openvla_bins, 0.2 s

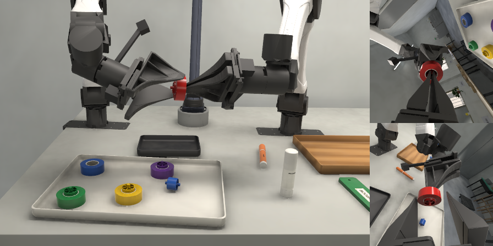R -20 -80 716, 91 42 3, 22 -43 -88, 68. L 6 -71 724, -98 -3 -18, 6 89 -46, 4. Camera 1152, 2 -95 -31

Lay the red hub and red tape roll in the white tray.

122 128 123 134 114 124 230 128 128 128 128 128 128 0
